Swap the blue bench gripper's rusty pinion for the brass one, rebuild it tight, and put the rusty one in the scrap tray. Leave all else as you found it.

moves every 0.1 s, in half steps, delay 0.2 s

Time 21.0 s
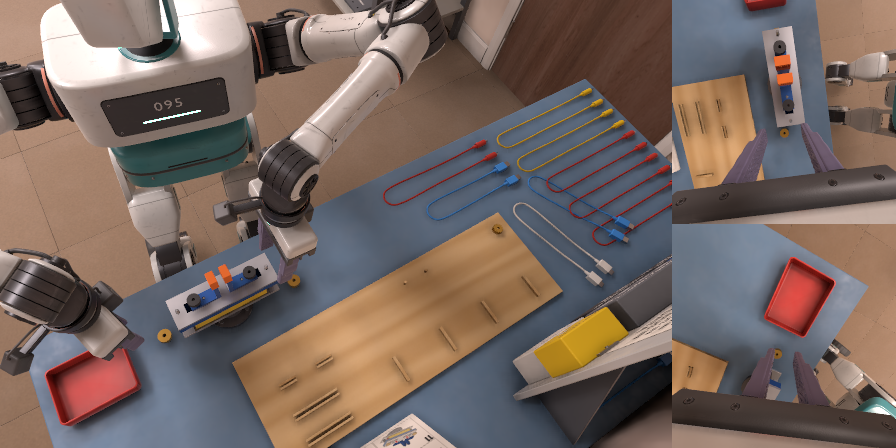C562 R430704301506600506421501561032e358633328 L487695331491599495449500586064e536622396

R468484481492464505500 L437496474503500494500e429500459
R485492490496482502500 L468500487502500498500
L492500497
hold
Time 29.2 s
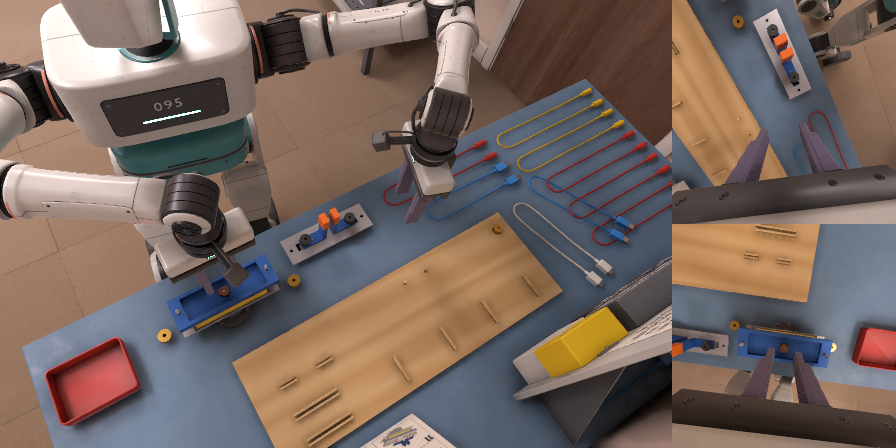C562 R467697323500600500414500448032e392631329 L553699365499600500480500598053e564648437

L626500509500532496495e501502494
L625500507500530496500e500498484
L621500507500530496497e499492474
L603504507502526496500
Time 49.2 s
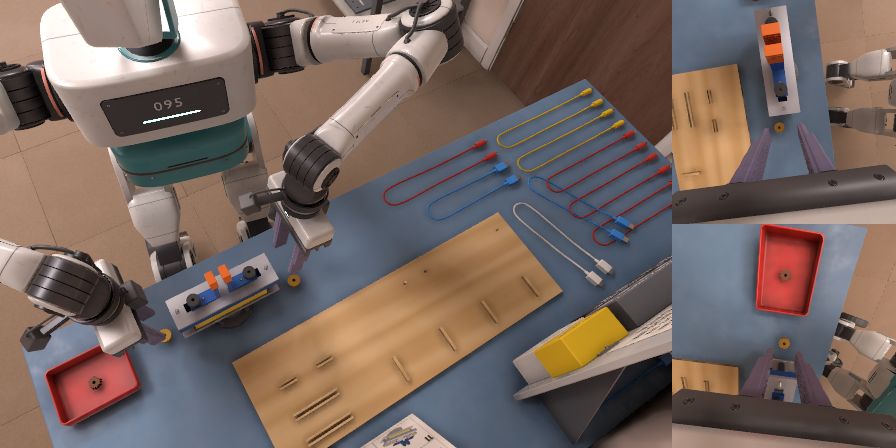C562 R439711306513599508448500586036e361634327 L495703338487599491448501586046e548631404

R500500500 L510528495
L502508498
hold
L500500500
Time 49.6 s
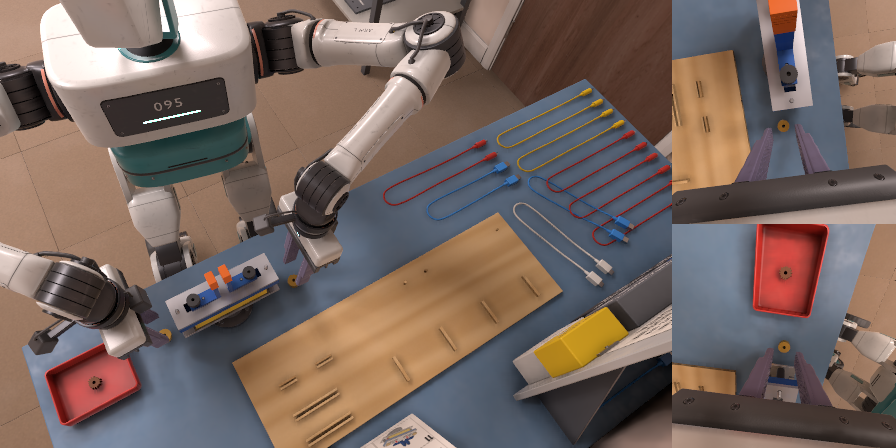C562 R439715306513599508448500586036e361635326 L499714336486599492448500586038e550635402

R500504500 L500504500500500498497
R500522500 L500520498
R498540498500500500497 L500538498
R498542498 L500542498
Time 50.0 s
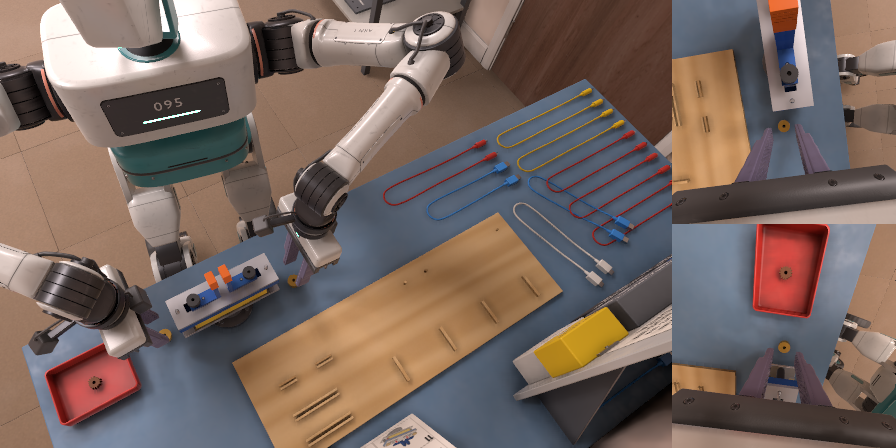C562 R439715306513599508448500586036e361636326 L498715336487599491448501586038e550635402

R500534500 L500536500
R500528500 L500528500
R500524500e504504498 L500524500
R500518500 L500516500
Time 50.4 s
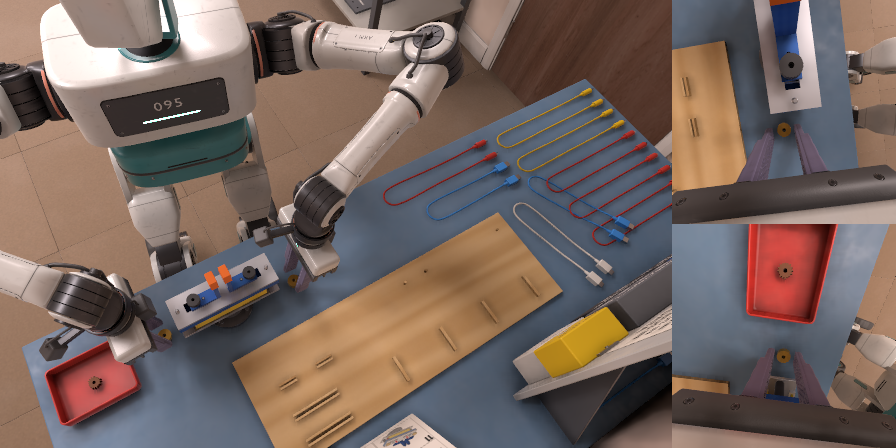C562 R439724306513599508448500586033e361639325 L498724335487599492448500586035e551638400

R500508500 L500508500
hold
R500500500500500500484 L502500500500502500482
hold
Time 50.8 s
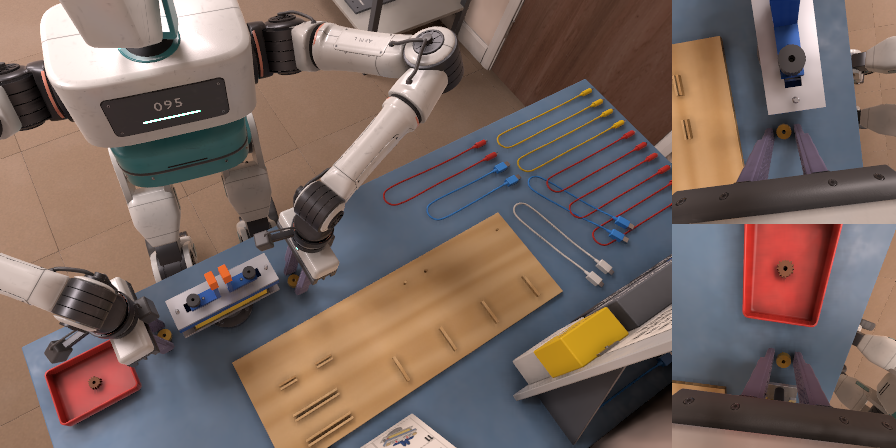C562 R439727306513599508448500586033e362640324 L498727335487599492448501586035e551640399

L500500500
hold
hold
hold
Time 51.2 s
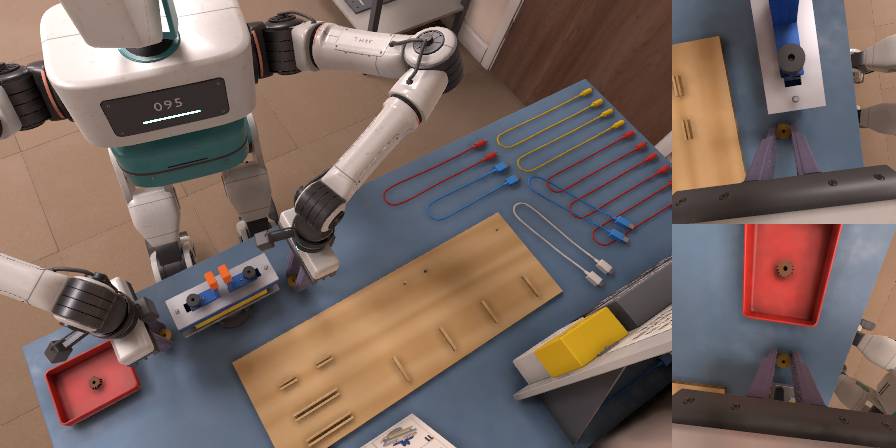C562 R439727306513599508448500586023e362640324 L499727335487599492449501586023e551640399

L500500500500500500493
R500500500500500500494 L500500500500500500504
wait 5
R500482500 L500482500
R500464500 L500464500500498500500
R500460500500494500500 L500460500500494500500e495478511
R500462500502488500500 L500460500502488500500
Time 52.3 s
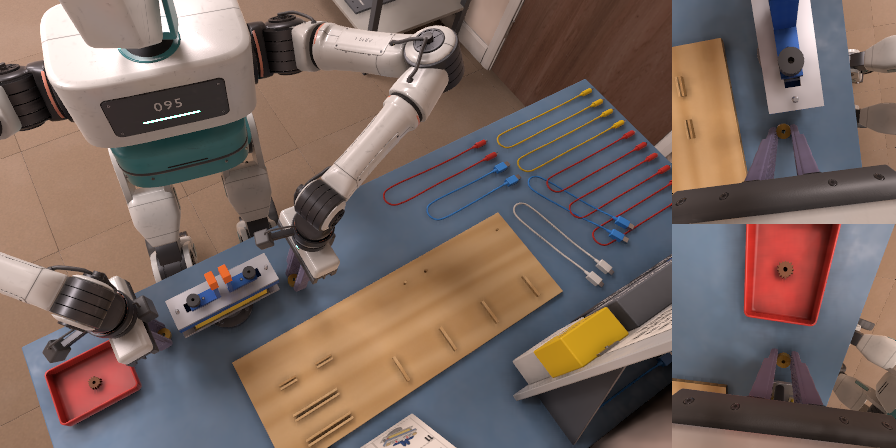C562 R439724306513599508448500586022e361640324 L499724335487599492449501586023e551640399

R502444498502478500500 L498444500502478500500
R502424500500468500500 L498424502500468500500
R500420500498466500500e511474511 L498420502500466500500
R502430502500468500500 L496430500500468500500
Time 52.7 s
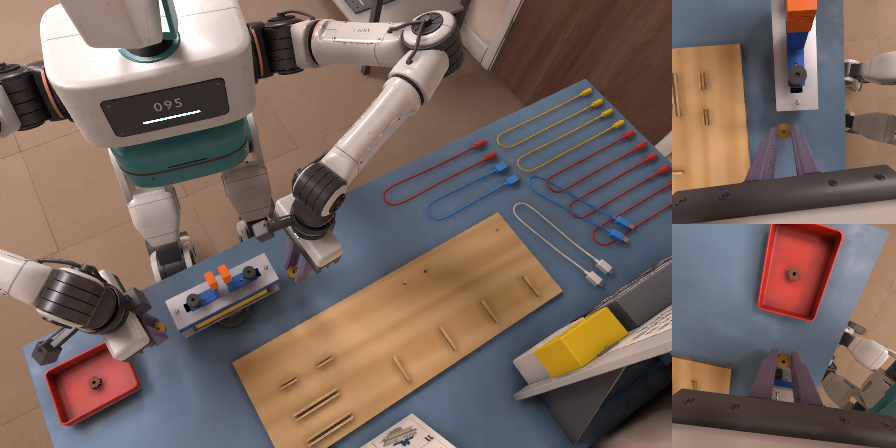C562 R439713306513599510438500578022e361637326 L498713335488599490438500578023e550635402

R508450503500466500500 L488450497500466500500
R517470508500462500500 L480470498500462500500e474466501
R524488514500456500500 L470488497500456500500
R528498515500452500500 L461498496500454500500
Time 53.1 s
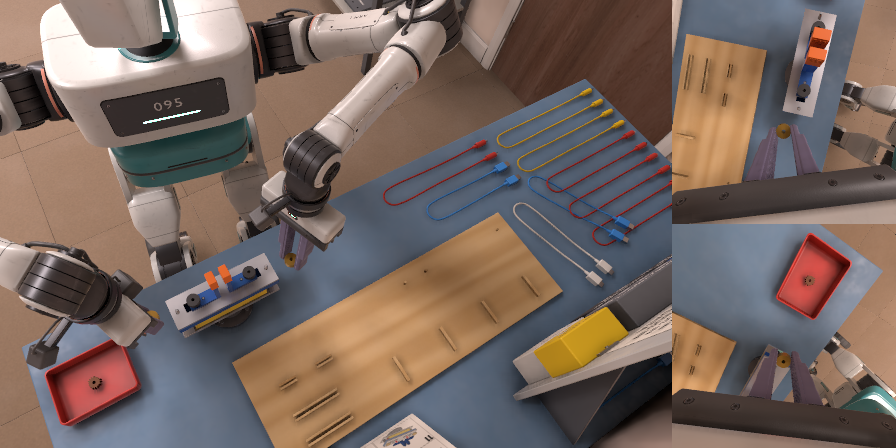C562 R441699307510599512419500559022e364633327 L496699336491599487419500559023e547627405

R530502515500454500500 L459502496500452500500
R528504515500456500500 L463504496498454500500
R519508510500468500500 L474508497498468500500
R511512505500482500500 L486512499500484500500
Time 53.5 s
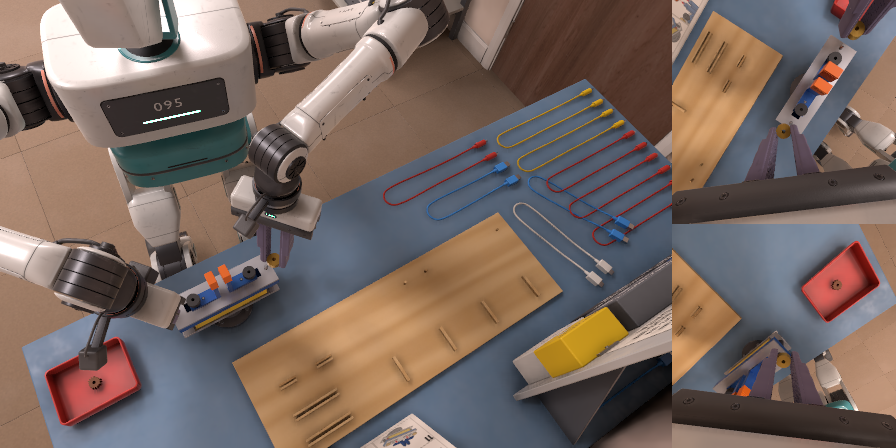C562 R447699310504599515404500526022e372634325 L488698335496599485403500526023e539620402

R504510502 L494508499500494502500
L500504500
hold
hold
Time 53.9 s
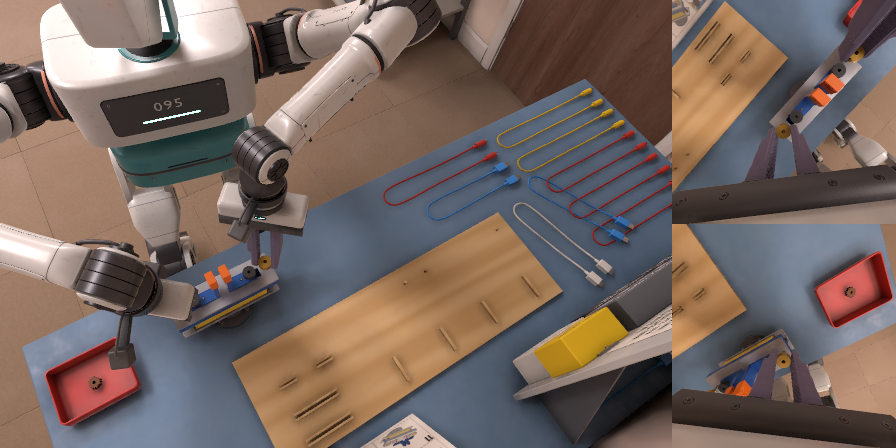C562 R449701311502599516401500514022e376636324 L485700334498599485401500515023e535618400

hold
R500500500 L498500500500498498500
R500504500 L498504500
R500508500e500496502 L498508500
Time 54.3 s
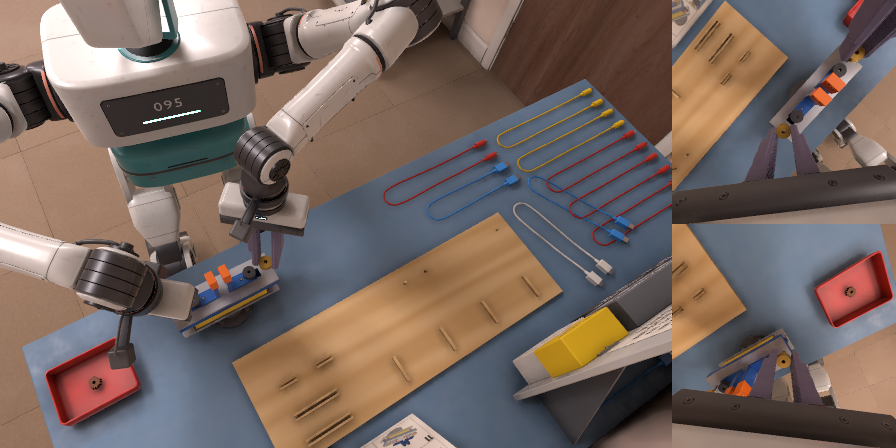C562 R449701311502599516401500514022e376636324 L485700334498599484401500514023e535618401

R500510500 L500510502
R502510502 L500510502
R500512500 L500510500
R500508500 L500508500
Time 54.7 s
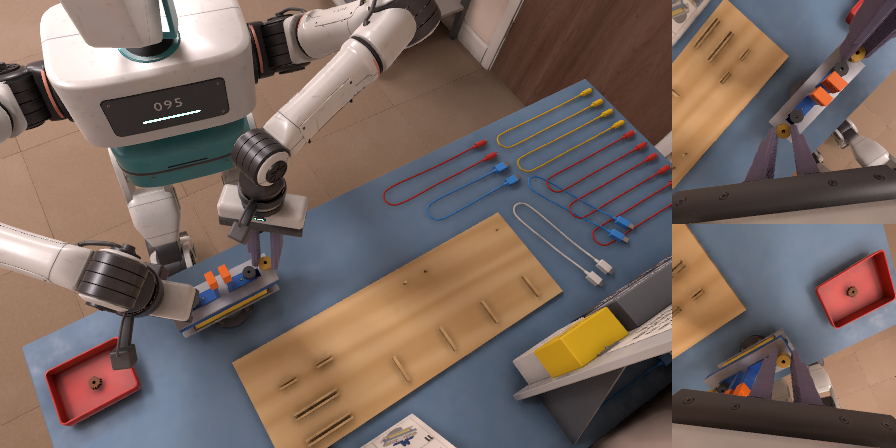C562 R449702311502599516401500514022e376636325 L485702335498599484401501514023e534618400

hold
R500500500498498500500
hold
hold
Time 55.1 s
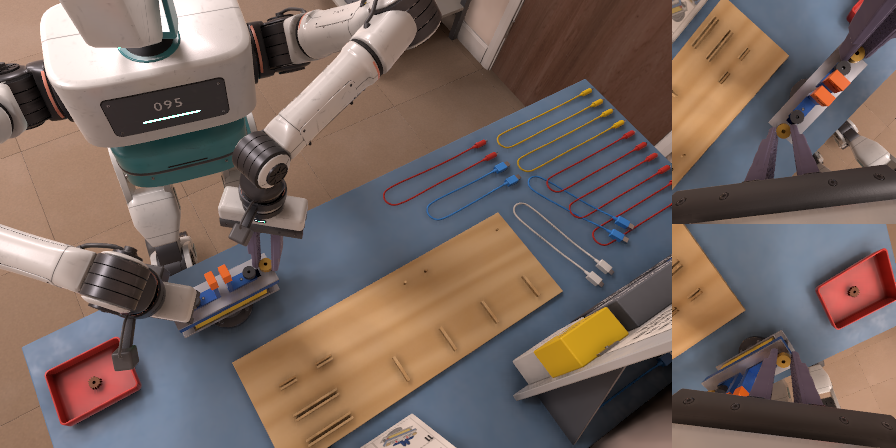C562 R449704311502599516401500514022e376636324 L485703334498599484401501514023e535618400

R498500500500548500500 L500502500502550500500e520518498
R496500502500598500500 L502502498502600500500
R496500502500614500500e460472518 L502500498500614502500
R496500502502606500500 L502500498500606502500
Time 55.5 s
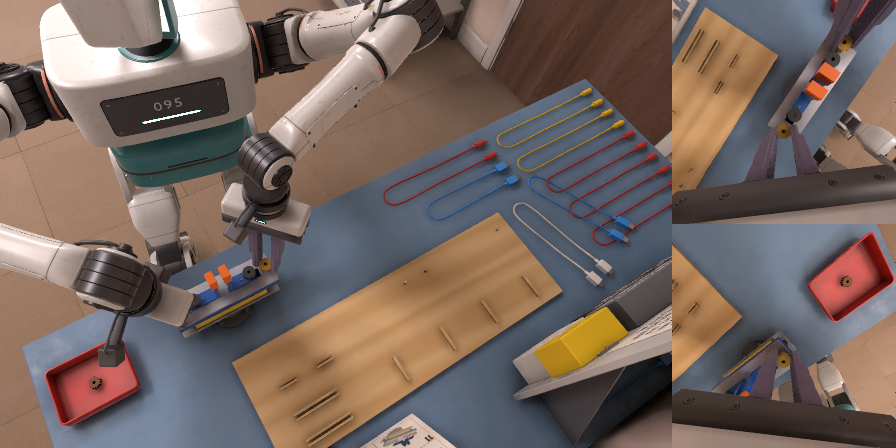C562 R449704311506599514408500539022e374635325 L486703334495599486408501539023e536620399

R498500502502566500500 L500500498500566500500
R498500500500522500510 L500500498500522500510
R500500500500504500504 L500500500500504500503
R502500502 L502500500
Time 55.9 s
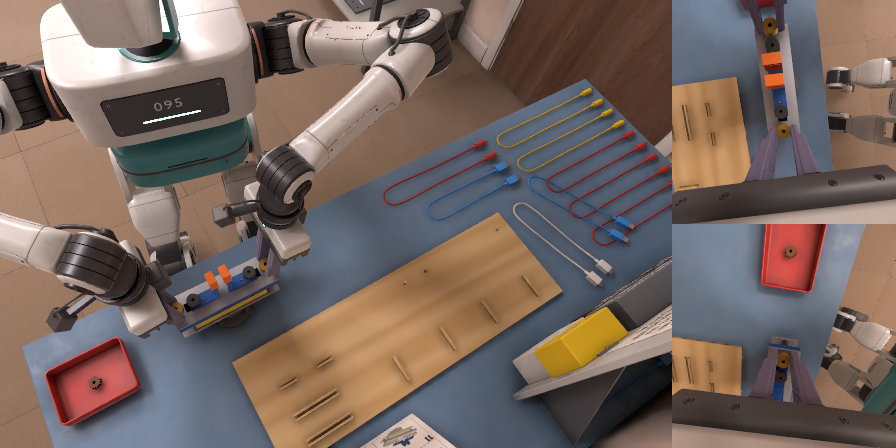C562 R448704312513599508448500586022e368630328 L486703334487599492448500585023e543630396

R517500506 L515500505
R529500511 L527500509e514500523
R518500514e515492505 L520500514
R497498510e493490507 L497500510
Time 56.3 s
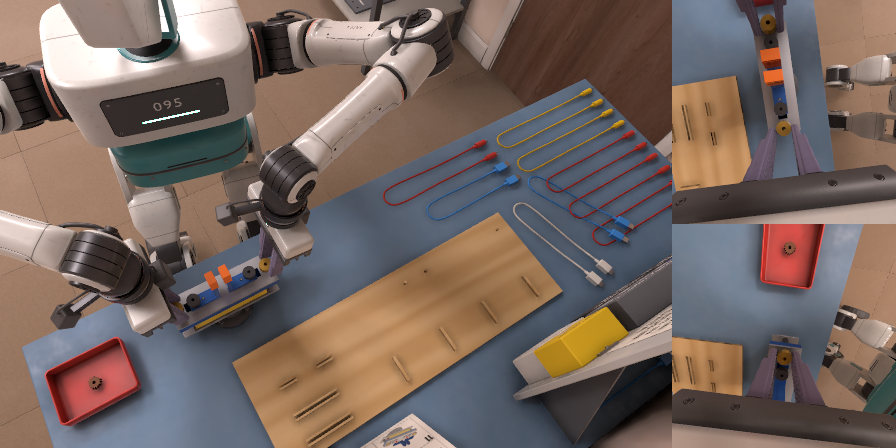C562 R451704313513599508449500586026e369630328 L488703335487599492449500586026e544630397

R467498491e468500503 L467500491
R445500474e456508501 L449500473
R461502474 L463500474
R492500485 L494500485
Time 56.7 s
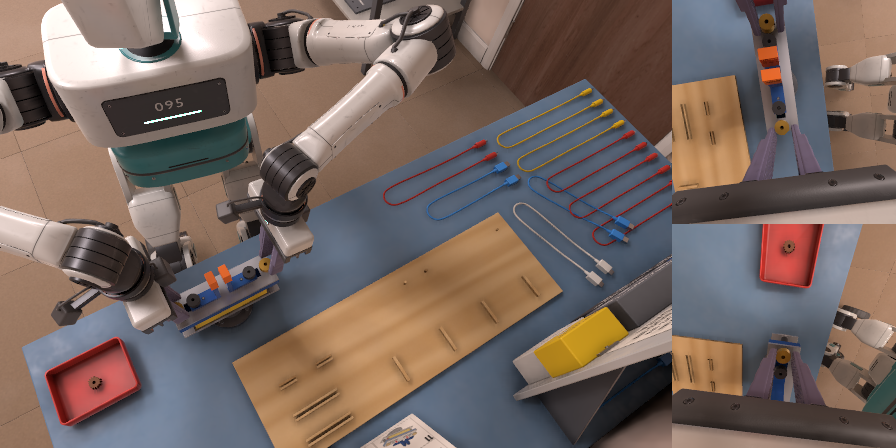C562 R448704312514599507449501586026e368629329 L486703334487599492448501585026e543629398

R533500507 L531502507
R551500527 L553502527
R537500526 L539500528
R506500515 L506500515
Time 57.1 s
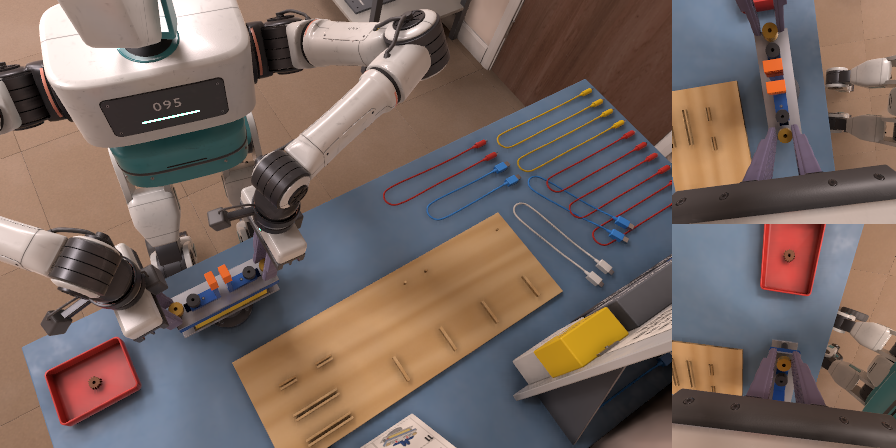C562 R449704312513599508449500586026e367630328 L486703334487599492449500586026e542629395

R467500493 L467500491
R445500474 L449500473
R461502474 L461500474
R493502487e504500500 L492500485
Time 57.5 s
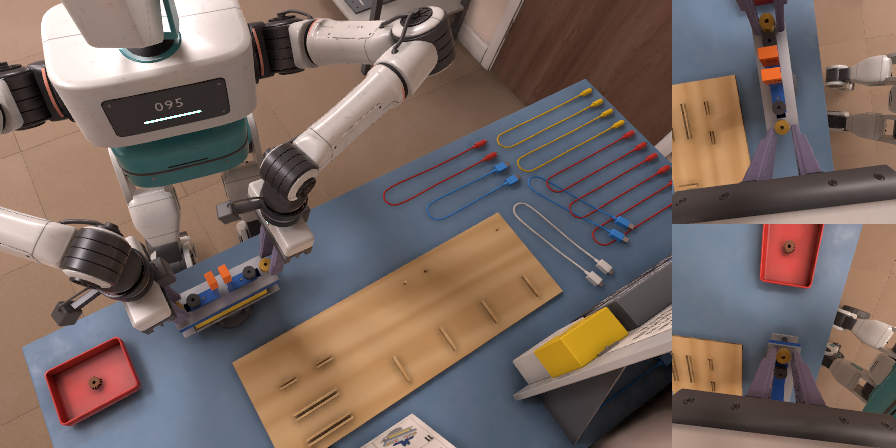C562 R448704312514599507449501586026e368630329 L486704334487599492448500585026e544630398

R533500507e530492501 L533500507e518502520
R551500527e542490500 L553500527e537504544
R537500528e526492501 L539500526e528502537
R506500515e498494504 L506500515
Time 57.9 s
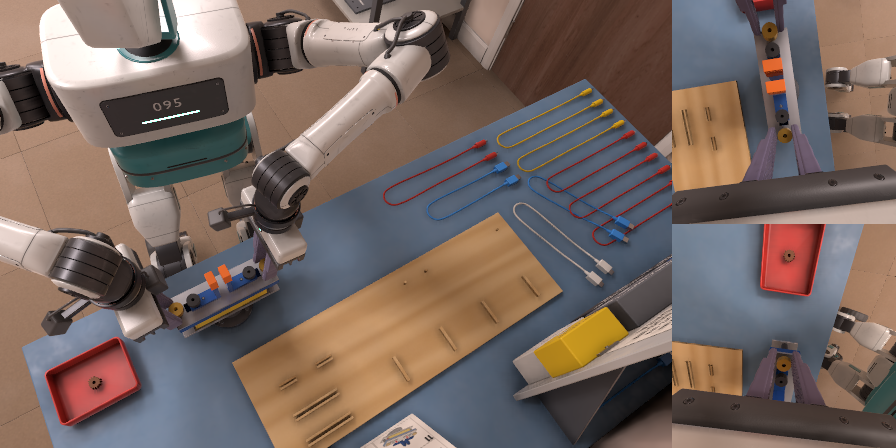C562 R448704311513599508449500586026e367630328 L486704334487599492448500586026e542630395

R467500491 L467500493
R447500473 L449500473
R463500474 L461500474
R492500485 L492500485
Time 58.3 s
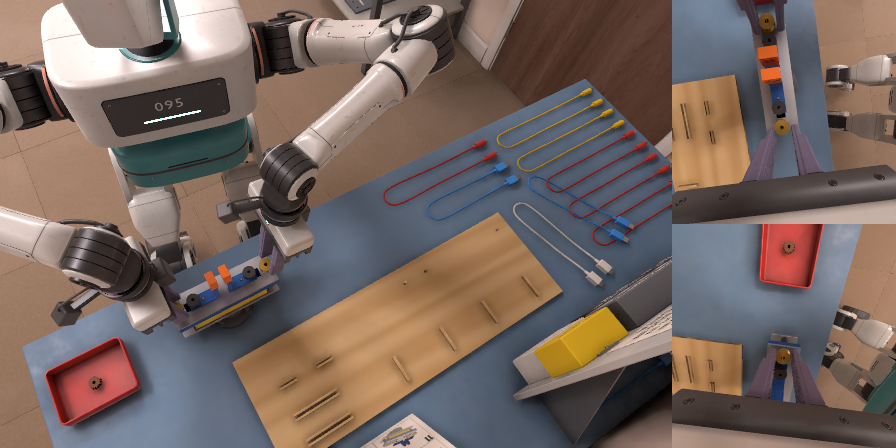C562 R448704312514599507449501586026e368629329 L486704334487599492448501585026e544629398

R533500507 L533502507
R553500529 L553502527
R539500528 L539500526
R510500517 L512500517
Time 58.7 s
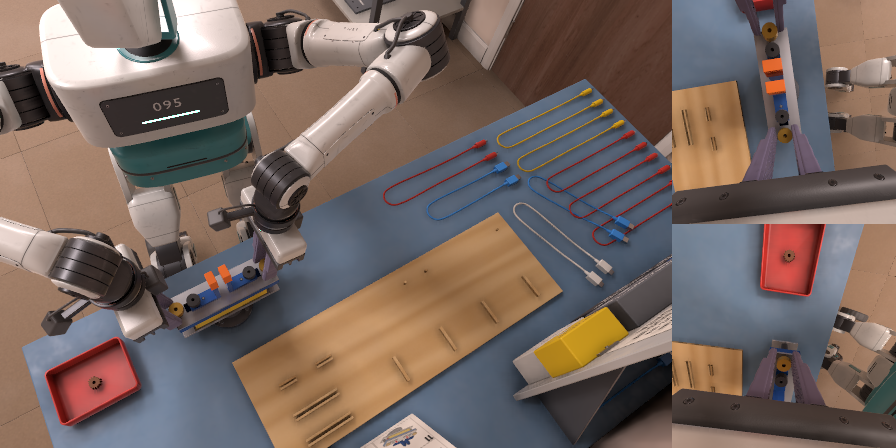C562 R448704311513599508449500586026e367630328 L486704334487599492448500586026e542630395

R493500509 L495500511
hold
hold
hold
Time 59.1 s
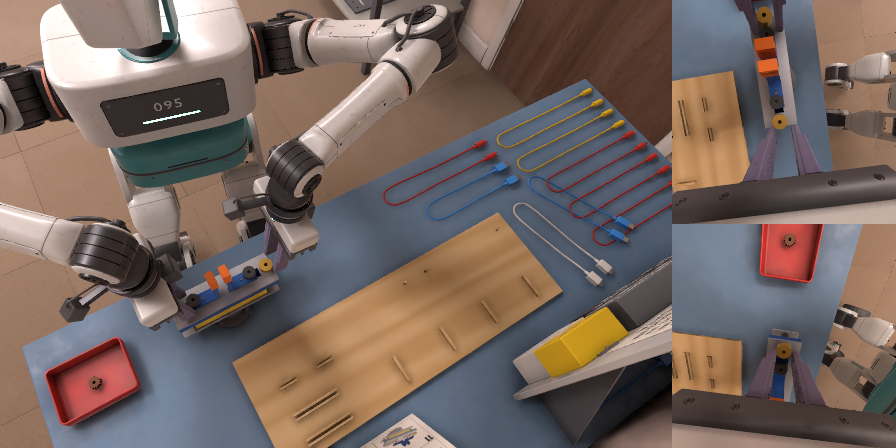C562 R452704314514599507449501586026e370629329 L489704337487599492448500586026e546630400

R468500487e478500502 L470500483e478490478
R445500472e460504502 L448500467e459486458
R457502472 L459500472
R494500485 L494500485
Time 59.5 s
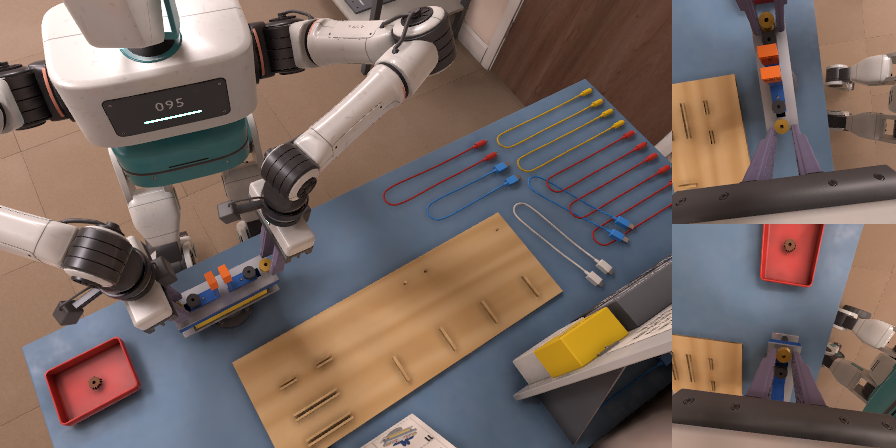C562 R448704312514599507449501586026e368629329 L486704334487599492448500585026e544630398

R535500508 L535500508
R551500529 L553500527
R537500526 L539500526
R506500515 L508500515
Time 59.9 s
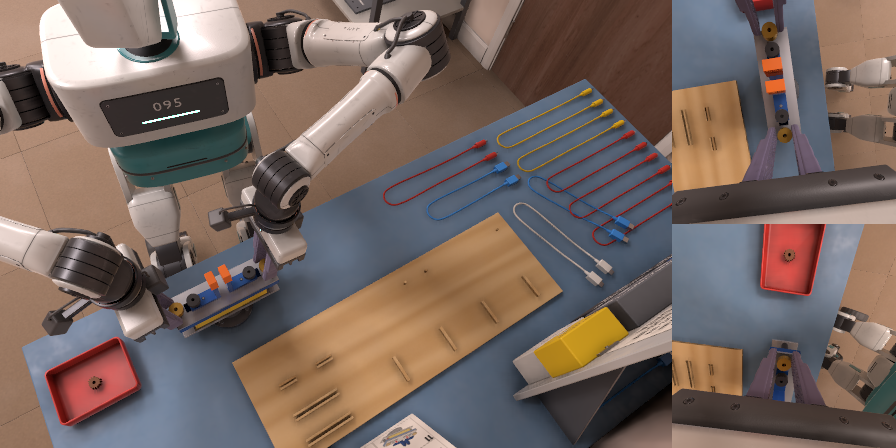C562 R449704312513599508449500586026e367630328 L486704334487599492448500586026e542630395

R465500492 L467500493
R447500473 L447500473
R461502474 L461500472
R492502485 L494500485
